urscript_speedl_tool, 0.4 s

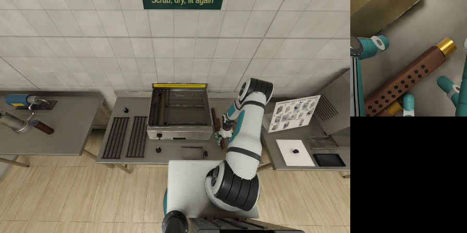R 402 1016 422, 12 96 -26, -99 12 -1, 91, tips 0 -53 146, 111 -36 131, 31 43 147, -32 44 146, -113 -37 129. Base. Camera 1044, 0 84 54, 100 0 0

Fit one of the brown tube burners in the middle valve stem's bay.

speedl(in_tool([-0.117, -0.001, -0.032, 0.00, 0.00, 0.00]), a=5)
rq_move(104)
set_thumb([0.000, 0.000, 0.000])
set_index([0.000, 0.000, 0.000])
set_middle([0.000, 0.000, 0.000])
set_ring([0.000, 0.000, 0.002])
set_little([0.000, 0.000, 0.000])
set_base([0.000, 0.000, 0.000])
